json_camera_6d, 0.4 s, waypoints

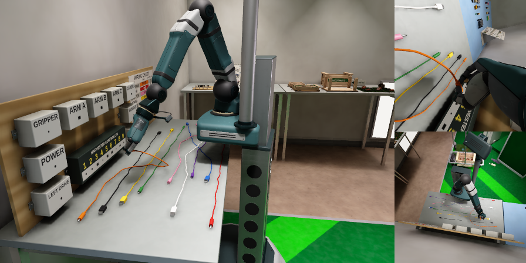R -251 73 978, -49 73 48, -14 47 -87, 2, tips 17 33 107, 19 56 109, 7 44 65. Base. Camera 491, -1 -95 -31
{"arm": {"position": [-0.251, 0.073, 0.978], "rotation": [0.861, 0.493, 0.126, -0.142, 0.472, -0.870], "gripper": 0.002, "thumb": [0.017, 0.033, 0.107], "index": [0.019, 0.056, 0.109], "middle": [0.007, 0.044, 0.065]}, "base": [0.000, 0.000, 0.000]}

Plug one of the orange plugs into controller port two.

{"arm": {"position": [-0.303, 0.137, 0.960], "rotation": [0.857, 0.484, 0.177, -0.106, 0.503, -0.858], "gripper": 0.000, "thumb": [0.018, 0.040, 0.103], "index": [0.019, 0.049, 0.105], "middle": [0.006, 0.045, 0.063]}, "base": [0.000, 0.000, 0.000]}
